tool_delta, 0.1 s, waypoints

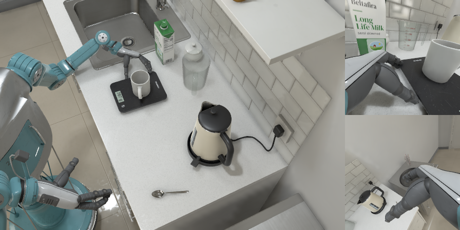R -201 839 359, 49 50 71, 73 20 -65, 96, tips 15 -12 123, 21 106 124, 4 106 125. L -152 1270 1048, 27 64 -72, -95 7 -29, 95, tips 14 7 124, 23 -104 125, 3 -102 125. Camera 2197, 0 84 55, 100 0 0

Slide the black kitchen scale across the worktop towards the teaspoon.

R500501500 L518502523501500497497t503499500i497505501m501501500
